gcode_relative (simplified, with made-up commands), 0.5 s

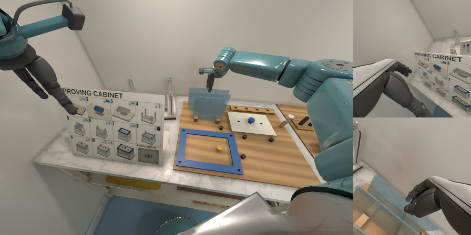R 630 -421 141, 0 0 -100, 87 -50 0, 6, tips 15 37 125, 24 58 125, 6 58 125. L 458 140 343, 0 0 -100, -82 -57 0, 96, tips 15 12 123, 21 -106 124, 4 -106 125. Base. Head -22 46. Camera 158 -30 507, 65 -26 -72, -37 -93 0

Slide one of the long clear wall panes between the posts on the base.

T1 G91 G1 X0.2 Y-0.4 Z-7.6 A-0.2 B-0.4 C0.0 S0.0
T1 M100 (thumb) 0.9 9.9 -3.2
T1 M100 (index) -0.5 -3.2 -1.3
T1 M100 (middle) 0.1 -3.8 -1.2
